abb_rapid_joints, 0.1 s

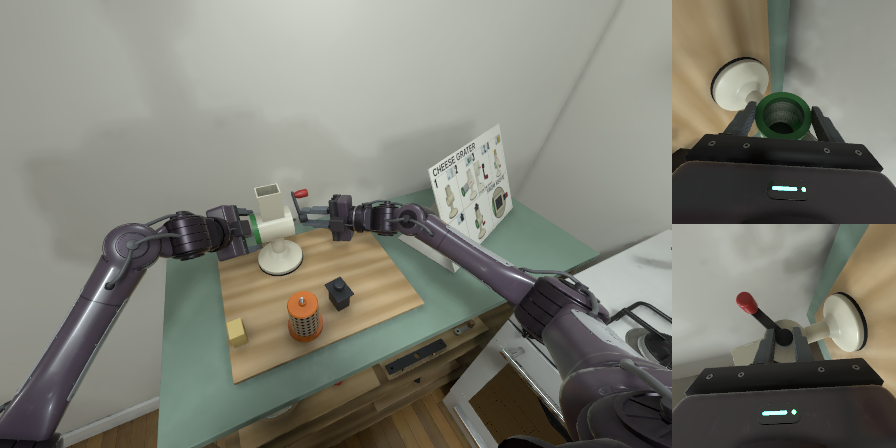R joints 43 43 -46 77 -30 24 -31, 679 -119 142, 53 83 -16, -26 -2 -97, 25. L joints 44 22 -34 89 -52 -41 0, 668 23 143, 64 -45 -62, 71 6 70, 78. Torso joints 779. Base. Camera 138 -27 597, 71 -23 -66, -30 -95 0
T_ROB_R: MoveAbsJ [43.1,43.0,-45.5,77.0,-29.9,23.9,-31.0], vmax, fine, tool0;
T_ROB_R: g_MoveTo 24.6;
T_ROB_L: MoveAbsJ [43.8,21.7,-33.9,89.1,-52.2,-40.8,-0.4], vmax, fine, tool0;
T_ROB_L: g_MoveTo 77.8;
Set_torso [778.8];
Set_base [0.0,0.0,0.0];

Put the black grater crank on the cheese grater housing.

T_ROB_R: MoveAbsJ [43.0,42.5,-45.6,77.4,-29.6,23.1,-30.9], vmax, fine, tool0;
T_ROB_R: g_MoveTo 0.0;
T_ROB_L: MoveAbsJ [43.7,21.7,-33.8,89.2,-52.4,-40.8,-0.4], vmax, fine, tool0;
T_ROB_L: g_MoveTo 67.8;
Set_base [-0.1,-0.1,0.0];
